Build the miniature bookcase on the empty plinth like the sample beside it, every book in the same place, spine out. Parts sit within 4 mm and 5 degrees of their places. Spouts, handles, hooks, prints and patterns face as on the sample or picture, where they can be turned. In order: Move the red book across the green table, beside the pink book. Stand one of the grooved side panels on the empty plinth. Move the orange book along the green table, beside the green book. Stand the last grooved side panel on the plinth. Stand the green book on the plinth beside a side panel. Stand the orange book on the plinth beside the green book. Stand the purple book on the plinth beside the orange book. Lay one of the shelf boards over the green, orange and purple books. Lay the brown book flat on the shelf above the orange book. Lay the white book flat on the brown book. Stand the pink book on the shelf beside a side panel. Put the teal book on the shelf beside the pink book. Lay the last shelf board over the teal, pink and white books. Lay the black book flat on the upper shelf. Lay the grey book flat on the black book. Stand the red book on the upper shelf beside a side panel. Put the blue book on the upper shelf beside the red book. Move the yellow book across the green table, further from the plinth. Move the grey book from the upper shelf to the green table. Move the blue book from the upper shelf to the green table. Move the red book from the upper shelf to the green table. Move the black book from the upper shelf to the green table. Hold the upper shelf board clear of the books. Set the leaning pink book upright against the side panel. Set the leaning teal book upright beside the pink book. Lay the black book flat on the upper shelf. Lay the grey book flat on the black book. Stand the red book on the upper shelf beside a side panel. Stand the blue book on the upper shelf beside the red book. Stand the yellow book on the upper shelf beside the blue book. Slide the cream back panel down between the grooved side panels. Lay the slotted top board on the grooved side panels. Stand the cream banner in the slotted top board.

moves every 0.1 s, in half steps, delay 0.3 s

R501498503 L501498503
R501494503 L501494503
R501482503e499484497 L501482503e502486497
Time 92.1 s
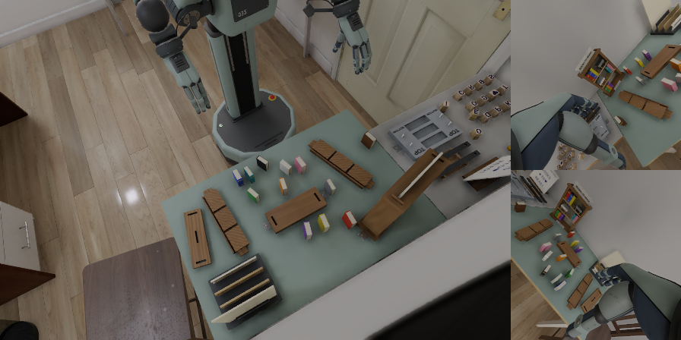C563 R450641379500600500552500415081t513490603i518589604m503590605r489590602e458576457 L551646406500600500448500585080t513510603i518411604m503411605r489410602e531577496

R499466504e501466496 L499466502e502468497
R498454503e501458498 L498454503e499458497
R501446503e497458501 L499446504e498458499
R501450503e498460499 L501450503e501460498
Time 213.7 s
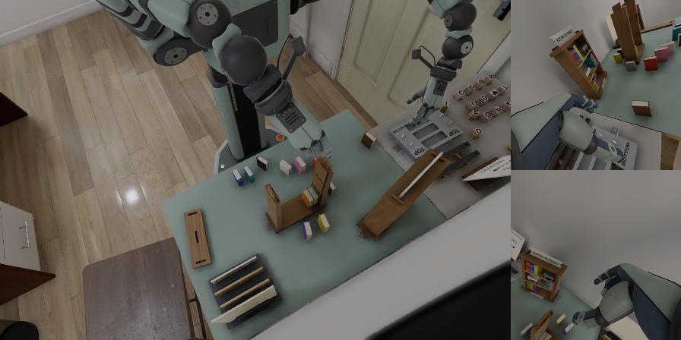C563 R519612321534593518550498414038t512505605i512573606m505536562r492534555e430552371 L605688389470595503513501599075t513505605i520417605m505416605r492466555e600615470

R502524479510504516500
R501564480507508517500
R500594482503510515500
R497614485503510515500
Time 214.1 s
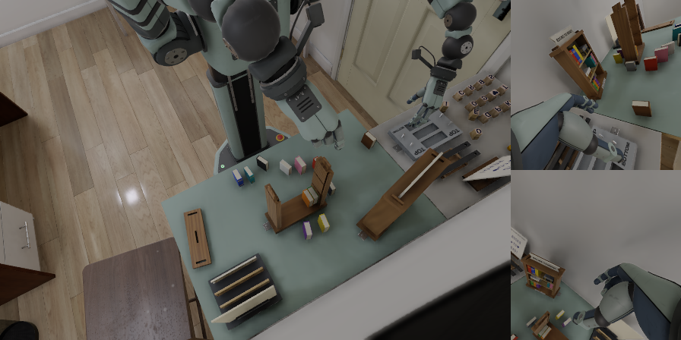C563 R520599316524593526551511414038t512505605i512573606m505536562r492534555e438552371 L605688389470595503513501599075t513505605i520417605m505416605r492466555e600615470

R497624489502512514500
R497624489500512513500
R496626491501510512500
R497624492501510512500
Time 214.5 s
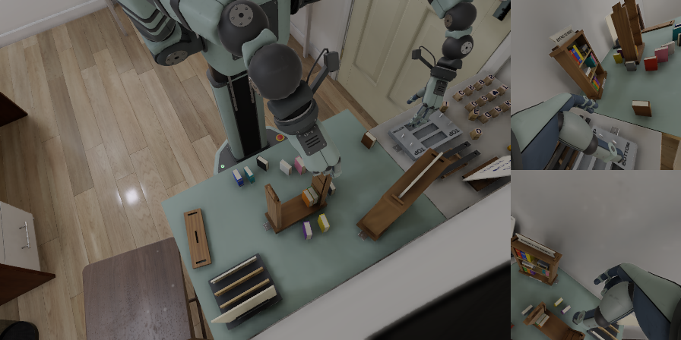C563 R521615312516595528544519412038t512505605i512573606m505536562r492534555e447556366 L605688389470595503513501599075t513505605i520417605m505416605r492466555e600615470

R497622492499510511500
R497622492499510511500
R497624494501510512500
R497622492499510511500
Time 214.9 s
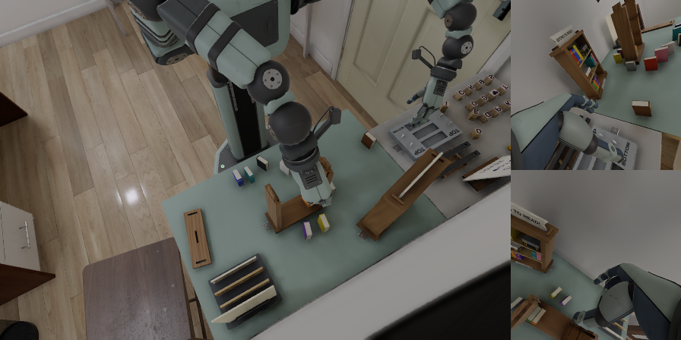C563 R521643310508595529535524409038t512505605i512573606m505536562r492534556e456564359 L605688389470595503513501599075t513505605i520417605m505416605r492466555e600615470

R497622492499510511500
R497620494499510511500
R497608494500508509500
R497594496499506506500
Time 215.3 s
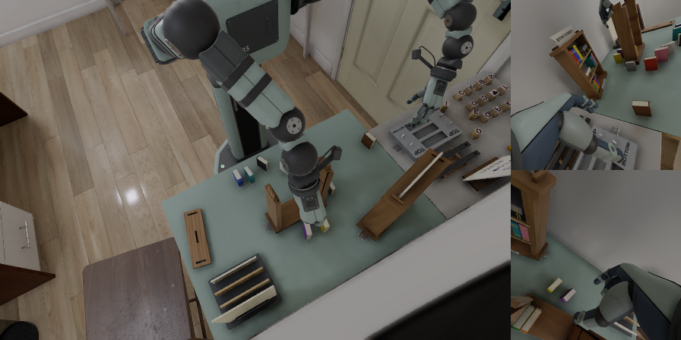C563 R521674307501596529524527407038t512505605i512573606m505536562r492534555e468578352 L605688389470595503513501599075t513505605i520417605m505416605r492466555e600615470

R496564498498504504500
R497538501
R497516501
hold
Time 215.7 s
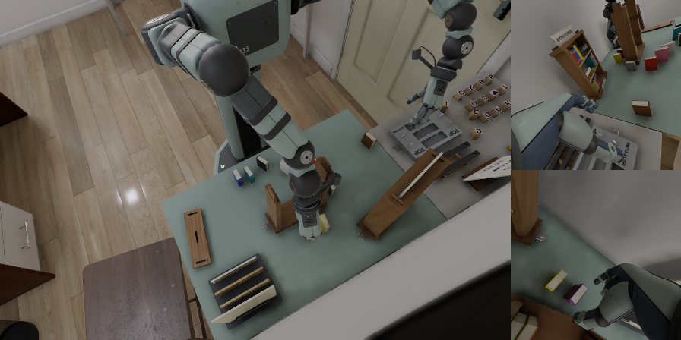C563 R521699306496596529516529406038t512505605i512573606m505536562r492534556e477596348 L605688389470595503513501599075t513505605i520417605m505416605r492466555e600615470

hold
hold
hold
hold
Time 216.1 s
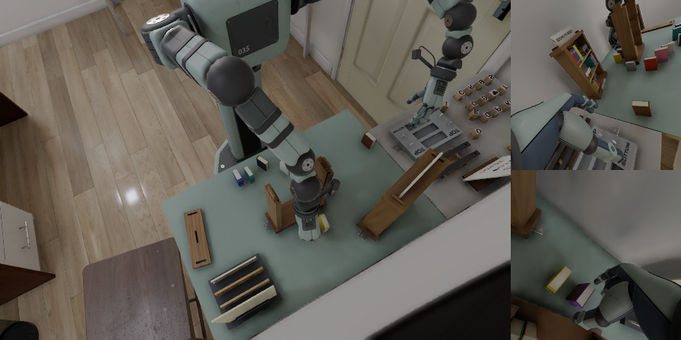C563 R521704306496596529515529405038t512505605i512573606m505536562r492534556e479600347 L605688389470595503513501599075t513505605i520417605m505416605r492466555e600615470

hold
R496496503
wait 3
R496506500
R496516500
R497524501
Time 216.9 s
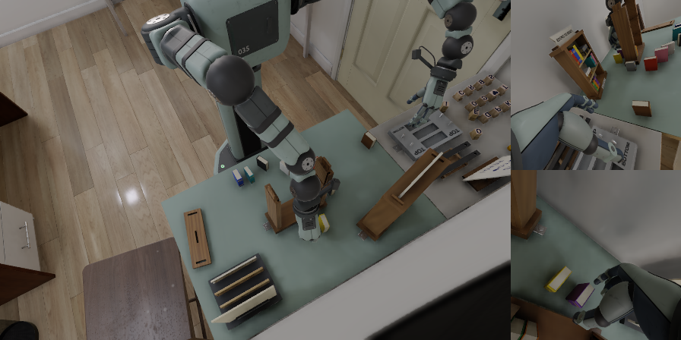C563 R521704306496596528515529405038t512505605i512573606m505536562r492534556e479600348 L605688389470595503513501599075t513505605i520417605m505416605r492466555e600615470

R499528502500498500500
R497526501
R498518499
R497510501501500498500
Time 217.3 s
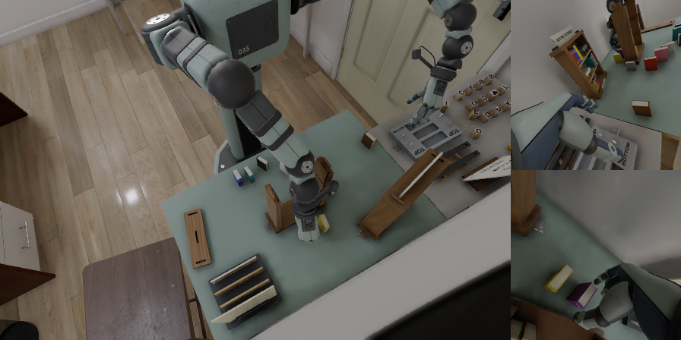C563 R520707306496596528515529405038t512505605i512573606m505536562r492534556e479603347 L605688389470595503513501599075t513505605i520417605m505416605r492466555e600615470

hold
hold
hold
Rm500500501
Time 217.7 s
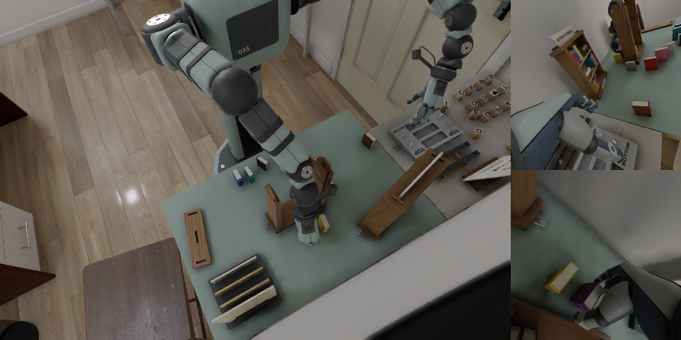C563 R521712306495596529516529406038t512505605i512573606m505536562r492534556e480607347 L605688389470595503513501599075t513505605i520417605m505416605r492466555e600615470

hold
Rt500504500i500497500
hold
Ri500497500
Rt500503500i500496500
Rt500503500
Rt500503500i500496500
Rt500504500i500495500
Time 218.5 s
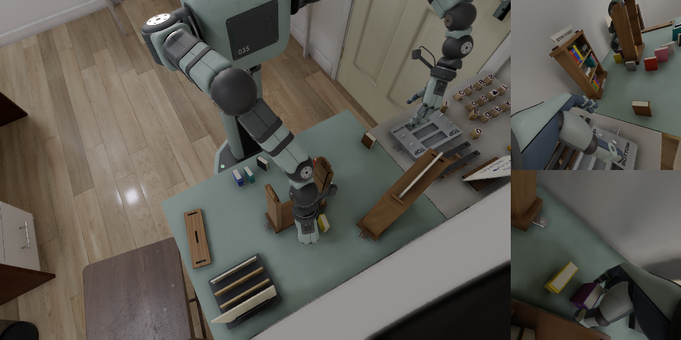C563 R520712306496596529516529406033t513508605i512571606m505536562r492534556e479607347 L605688389470595503513501599075t513505605i520417605m505416605r492466555e600615470

Rt500504500i500495500
Rt500499500i500495500
Rt500503499i501496499
Rt500508499i501491498m500500498r500500498
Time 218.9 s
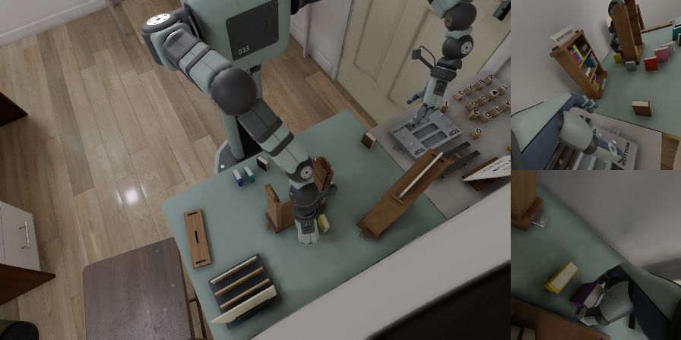C563 R520712306496596529516529406027t513511605i512566606m505536562r492534556e479607347 L605688389470595503513501599075t513505605i520417605m505416605r492466555e600615470

Rt501514498i502488497m500500497
Rt501514498i501488498r500500497
Rt501515498i501488498m500500497
Rt501510499i501492499m500500497r500500498
R497496501t500505500i500494500r500500498
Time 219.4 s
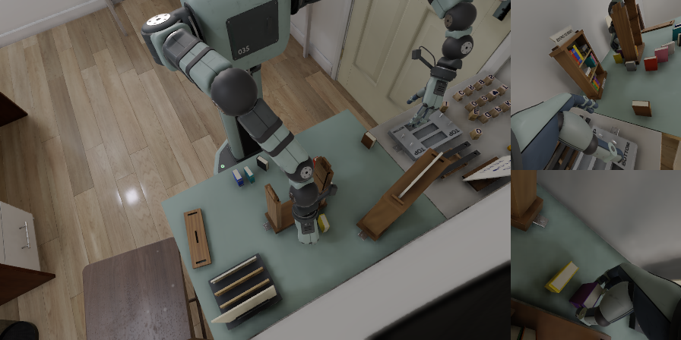C563 R520712306496596529516529406026t513511604i513564605m505536561r492534555e479607346 L605688389470595503513501599075t513505605i520417605m505416605r492466555e600615470

R497486501m500500497r500500498
R497468501501500498500r500500498
R497440501505504494500m500501498r500501498
R495416504508506489500
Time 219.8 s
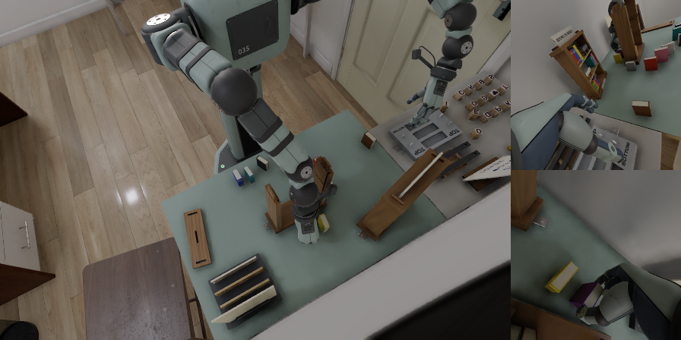C563 R520711306496596529516529406025t513513604i513564605m505536557r492534552e479606347 L605688389470595503513501599075t513505605i520417605m505416605r492466555e600615470

R491394509509500482500
R490388519507490481500
R490400533498474483500t500507499i501493499m500500501
R489430546488460489500t500506499i501494499
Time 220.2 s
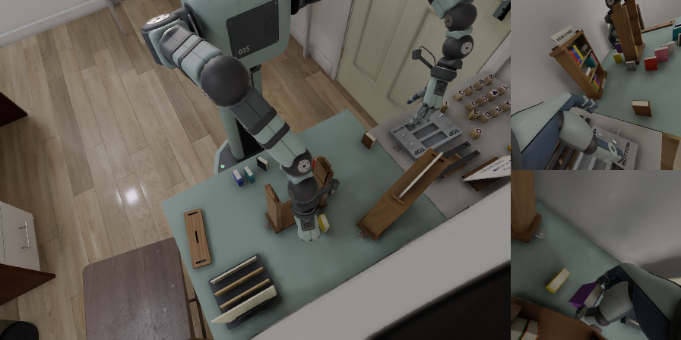C563 R521699306501595532515532406026t513512604i512564606m505537555r492535549e475596346 L605688389469595503513501599075t513505605i520417605m505416605r492466555e600615470

R488470553488462498500
R487514552490470506500
R485558551494482512500
R484586548496492516500e547544496
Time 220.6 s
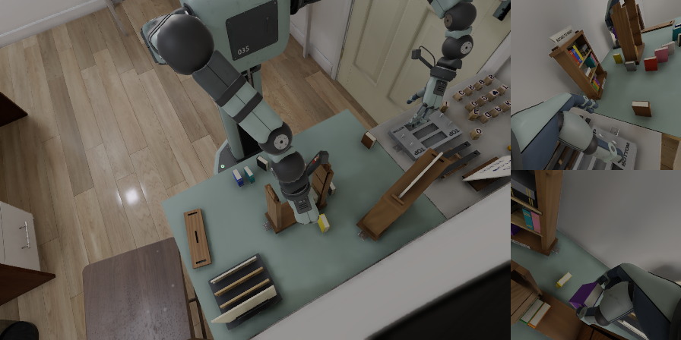C563 R519679313506595531536527411026t513512604i512564606m505537555r492535549e463578349 L605688389470595503513501599075t513505605i520417605m505416605r492466555e600615470

R490594540498498517500
R496586529500500513500
R502560517501500507500
R506536505
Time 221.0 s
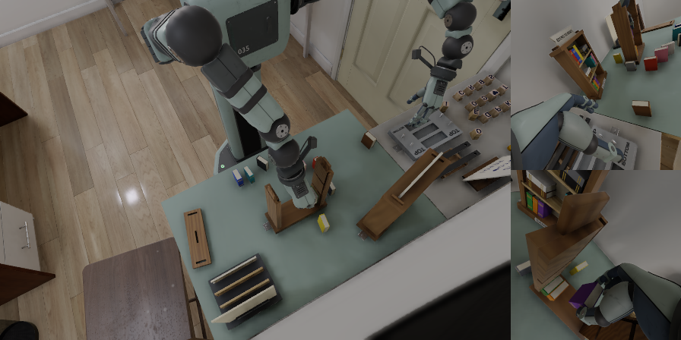C563 R516689324494596526547526415026t512512604i512564605m505537556r492535549e468580351 L605688389469595503513501599075t513505605i520417605m505416605r492466555e600615470

R504516500
hold
hold
hold
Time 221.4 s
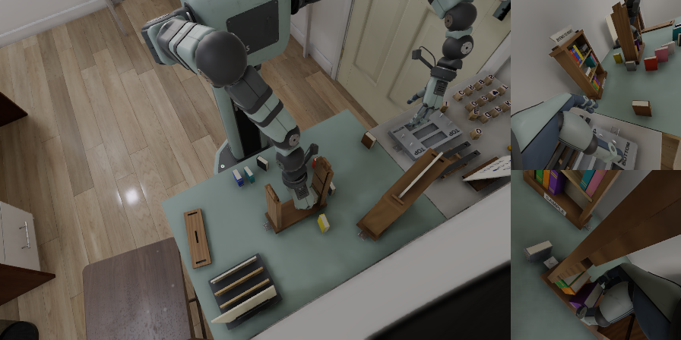C563 R516703328487596526545529416026t512512604i512564605m505537556r492535549e476590350 L605688389470595503513501599075t513505605i520417605m505416605r492466555e600615470

hold
R503500499498502499500
R505504498
R507510499498502499500
R504510500
R502506501
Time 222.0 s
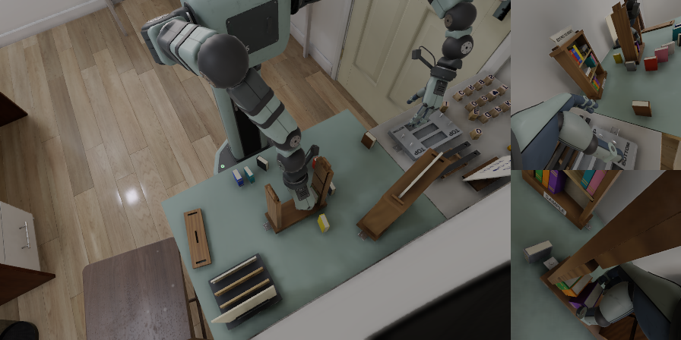C563 R517704327488596526545528415026t512512604i512564605m505537556r492535549e477591350 L605688389470595503513501599075t513505605i520417605m505416605r492466555e600615470

hold
hold
Rt501507500
hold
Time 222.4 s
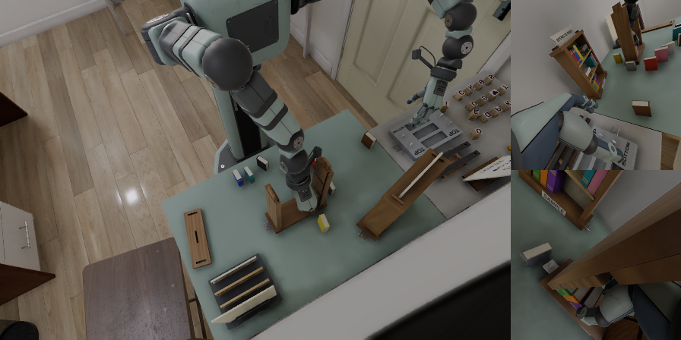C563 R519706327488596525544528414026t512512604i512564605m505537556r492535549e478593350 L605688389470595503513501599075t513505605i520417605m505416605r492466555e600615470

hold
Rt500504500i500497500
Rt500500499i500500501
Ri500501500
Rt500499500
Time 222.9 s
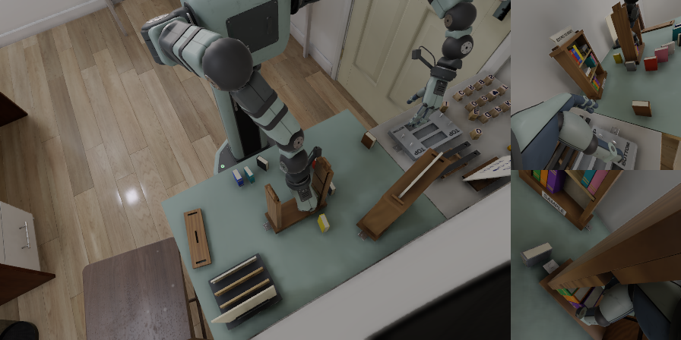C563 R519706327488596525544528414026t513511604i512563605m505537556r492535549e478593350 L605688389470595503513501599075t513505605i520417605m505416605r492466555e600615470

Rt500499500i500501499
Rt500499501i500501500
Rt500496500i500506500
Rt500494500i500508500m500499503r500499503
Rt500495500m500500505r500499505
Rt500498500m500500505
Rm500500502r500500503
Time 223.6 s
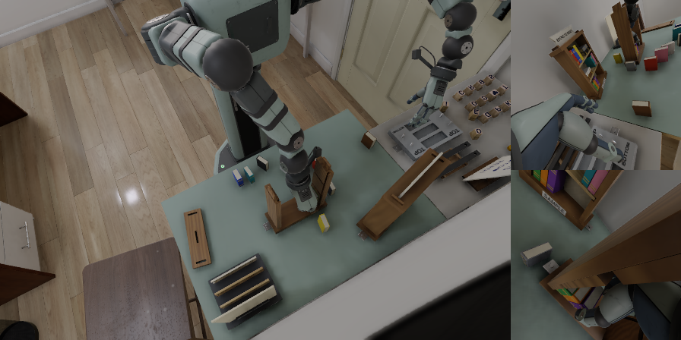C563 R519707327488596525544528415031t512509604i512567605m505537556r492535549e478593350 L605688389470595503513501599075t513505605i520417605m505416605r492466555e600615470

Rm500500503r500500502
R497492501
R496478500m500500503
R491458495496500500500
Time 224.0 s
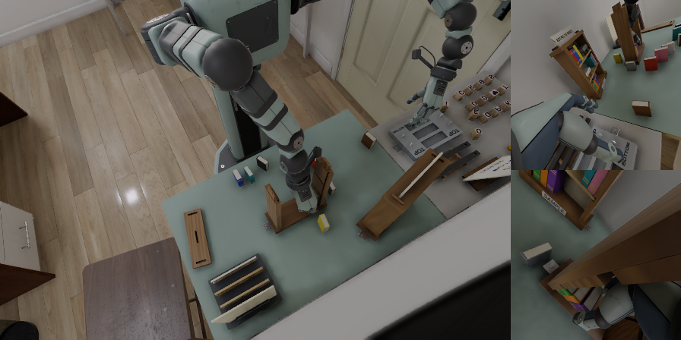C563 R519707327488596525544528415038t512504604i512573605m505537560r492534554e478593350 L605688389470595503513501599075t513505605i520417605m505416605r492466555e600615470

R486438493489502499500
R483438493488504498500m500500499
R485452494489502499500m500500499
R491472495
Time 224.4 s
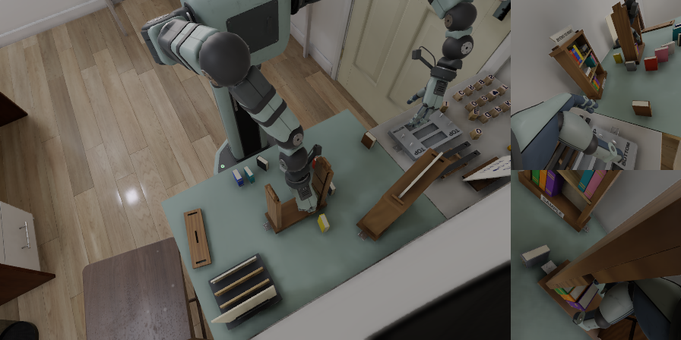C563 R518702327488596524544527414038t512505604i512573605m505537563r492534555e477589351 L605688389470595504513501599075t513505605i520417605m505416605r492466555e600615470

R495490497498500499500
hold
hold
R497498501
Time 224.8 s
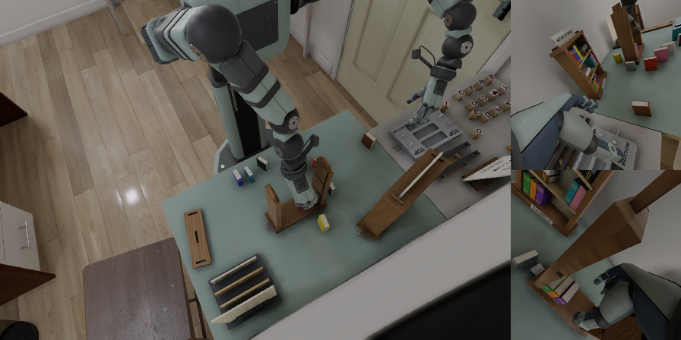C563 R516692325489598517543520412038t512505604i512573605m505537562r492534555e475580355 L605688389470595503513501599075t513505605i520417605m505416605r492466555e600615470

Ri501501500m500500501
Rt500497501i502505501m499501510
Rt500491500i505511500m499512529
Rt500487499i505511499m499531539
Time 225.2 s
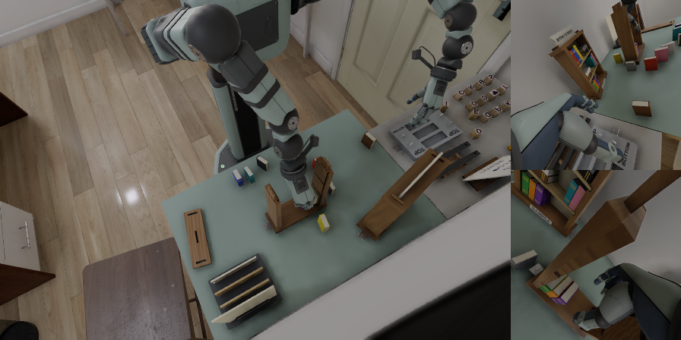C563 R516692325489598517543520412038t512505604i512573605m505537562r492534555e474580355 L605688389470595504513501599075t513505605i520417605m505416605r492466555e600615470

Rt500488498i505510498m501549532
Ri504506499m501539516
Rm501524502
Ri501501500m500511499
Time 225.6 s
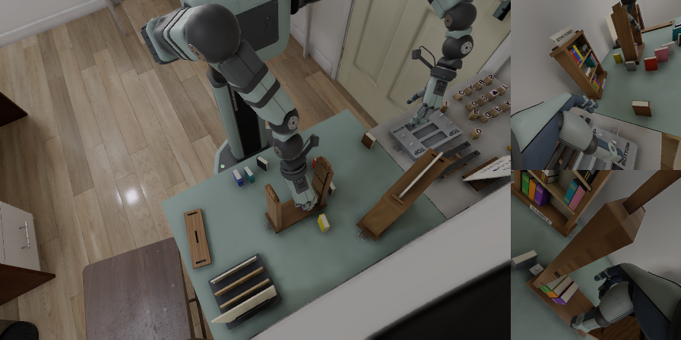C563 R516691325489598517543520412054t512497605i516583605m504546590r492534555e474580355 L605688389470595503513501599075t513505605i520417605m505416605r492466555e600615470

hold
hold
Rm500501500
hold
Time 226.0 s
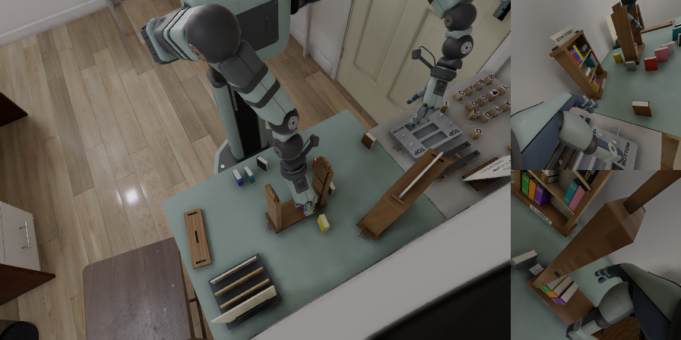C563 R516691325489598517543520412081t512490603i520589604m505585605r492534555e474580355 L605688389470595503513501599075t513505605i520417605m505416605r492466555e600615470

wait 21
R497492494499504497500t500506501i500496501m500498500
R495482484498510495500t500510502i500492501m500495500
R494466468496516491500t500513501i500490501m500492500
R493452453495522488500t500513501i500489500m500490500
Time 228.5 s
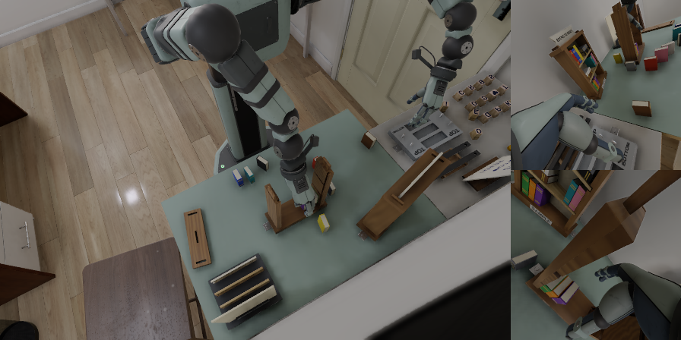C563 R516691325490598517543519412081t512490603i520589604m505589605r492534555e474580355 L605688389470595503513501599075t513505605i520417605m505416605r492466555e600615470

R489438435494530486500t500512500i500490500m500489500
R484428422491532482500t500511500i500489500m500489500
R476426415489530483500t500512500i500489500m500488500
R468430415487526486500t500512500i500489500m500488500
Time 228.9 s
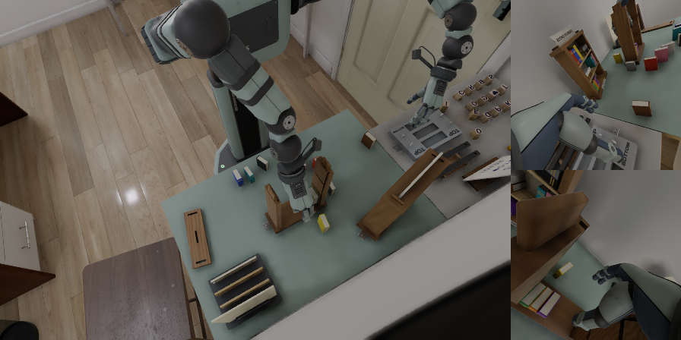C563 R515683316499599514531514406062t512504605i520576605m505580605r492534555e470577354 L605688389470595503513501599075t513505605i520417605m505416605r492466555e600615470

R456442420487512495500t500511500i500489500m500488500
R447458429485498503500t500505500i500495500m500489500
R435484443484482514500t500503500i500494500m500495500
R425510458483470523500t500503500m501495500
